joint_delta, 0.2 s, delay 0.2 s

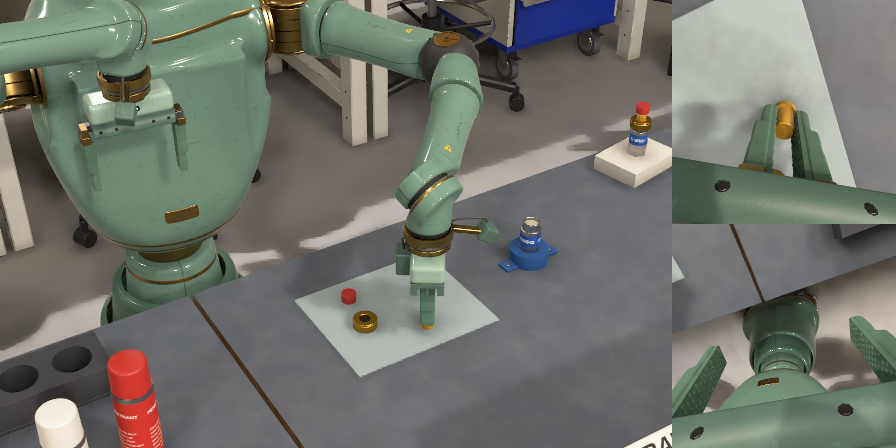R joints 133 32 -93 113 -96 112 -135, 399 -100 255, 0 0 -100, 0 -100 0, 110. L joints 103 36 -103 76 122 -94 129, 599 248 29, 0 1 -100, 88 -47 0, 15. Torso joints 254. Base. Camera 1660 -309 1004, -77 30 -56, 39 92 -3

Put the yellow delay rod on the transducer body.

R500500500500500500500500 L519509501511517481509485 B500500500
